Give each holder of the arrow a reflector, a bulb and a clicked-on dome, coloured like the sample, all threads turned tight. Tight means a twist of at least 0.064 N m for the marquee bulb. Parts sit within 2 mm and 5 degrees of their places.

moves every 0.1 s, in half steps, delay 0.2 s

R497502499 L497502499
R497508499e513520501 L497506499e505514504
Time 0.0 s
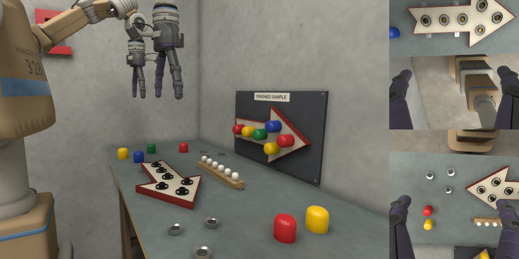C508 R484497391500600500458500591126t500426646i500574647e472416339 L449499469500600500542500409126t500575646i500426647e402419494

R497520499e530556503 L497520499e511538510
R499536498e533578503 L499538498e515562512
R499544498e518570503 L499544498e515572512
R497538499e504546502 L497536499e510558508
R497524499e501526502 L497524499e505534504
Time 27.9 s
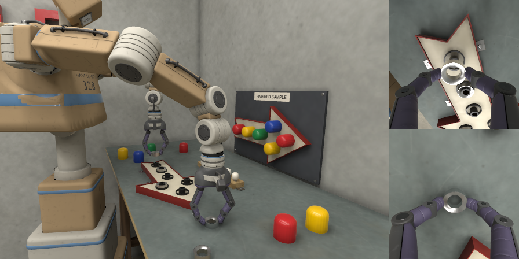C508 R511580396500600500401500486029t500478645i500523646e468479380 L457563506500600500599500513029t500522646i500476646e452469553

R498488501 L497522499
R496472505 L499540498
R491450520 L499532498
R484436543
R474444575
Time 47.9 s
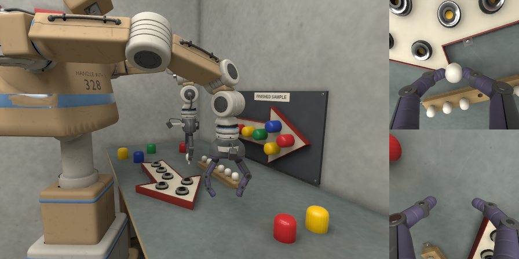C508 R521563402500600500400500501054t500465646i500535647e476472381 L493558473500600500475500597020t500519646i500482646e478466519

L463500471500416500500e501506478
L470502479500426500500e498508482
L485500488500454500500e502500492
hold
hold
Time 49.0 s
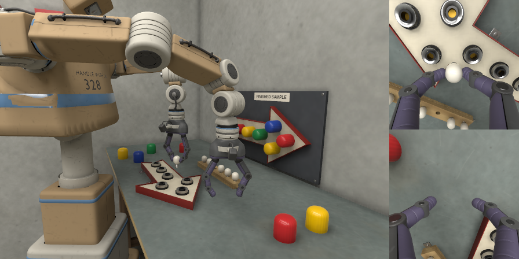C508 R521563402500600500400500501054t500465646i500535647e476472381 L484558464500600500415500553020t500518646i500482646e477466512

B501495535
B501493546
B501492555
B501491563
B501490572
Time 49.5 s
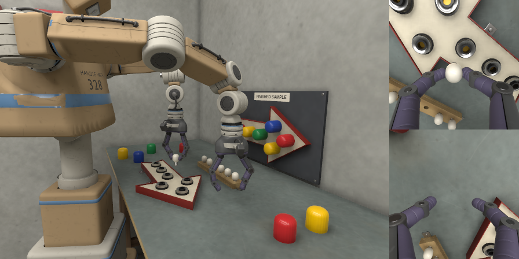C508 R527563417500600500401500488054t500465646i500535647e485472390 L481558473500600500409500541020t500518646i500482646e469466519

B501489576
B501489581
B502489579
B502489579
B501489576
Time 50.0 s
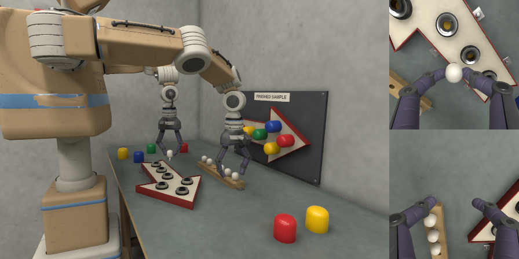C508 R532563448500600500408500461054t500465646i500535647e499472410 L473558490500600500401500515020t500518646i500482646e448466531

B501490571
B501491567
B501492557
B501493547
Lt500489496i500514496 B501494537
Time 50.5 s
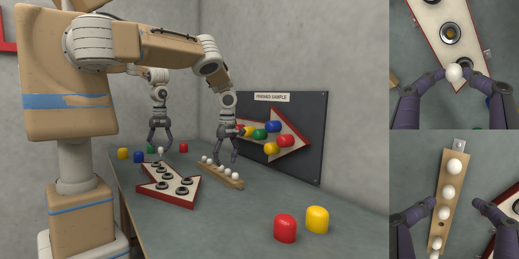C508 R530563474500600500420500441054t500465646i500535647e506472428 L462558501500600500400500491020t500518646i500482646e430466535

B500497524
B500499512
hold
hold
hold
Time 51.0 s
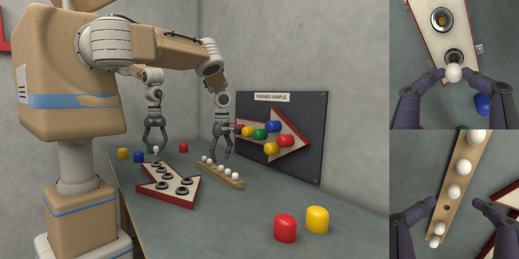C508 R527563485500600500426500433054t500465646i500535647e508472439 L457558505500600500402500482020t500518645i500481647e420466536

Li500516494
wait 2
R499520498t500505500i500495500
R499538498
R497544499t500505500i500495500
R497538499t500505500i500495500
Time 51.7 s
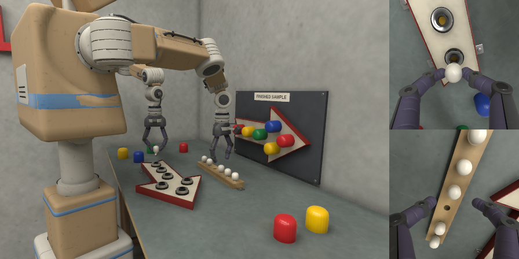C508 R527564485500600500426500433053t500465646i500535647e508473439 L457558505500600500402500482020t500518645i500481647e421466536

R497528499t500505500i500495500
R499518498t500505500i500495500
R499508498t500505500i500495500
Rt500505500i500495500
Rt500505500i500495500
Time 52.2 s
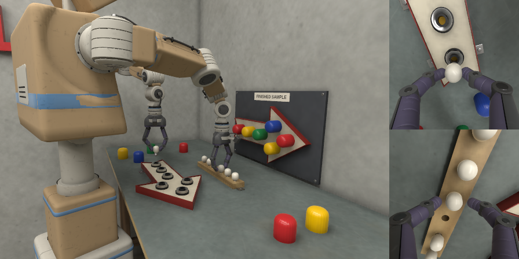C508 R527573485500600500426500433037t500474646i500527647e505479441 L457558505500600500402500482020t500518645i500481647e421466536

Rt500505500i500495500
Rt500505500i500495500
Rt500505500i500495500
Rt500501500i500498499
Rt500504498i500492497
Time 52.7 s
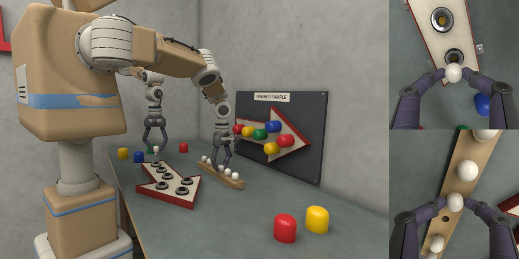C508 R527573485500600500426500433023t500481646i500521647e505479441 L457558505500600500402500482020t500518645i500481647e421466536

Rt500508497i500486495
Rt500511496i500483494
Ri500484494 L497504499
R496494498t500511496 L497522499
R496488498 L497538499
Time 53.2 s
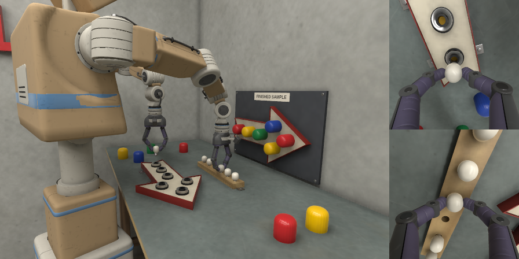C508 R527573485500600500426500433020t500482646i500519646e505479441 L457558505500600500402500482020t500518645i500481647e421466536

R499476498 L499530498
R498468497500494500500
R490462492500468500500
R480464484500438500500
R468470471500418500500
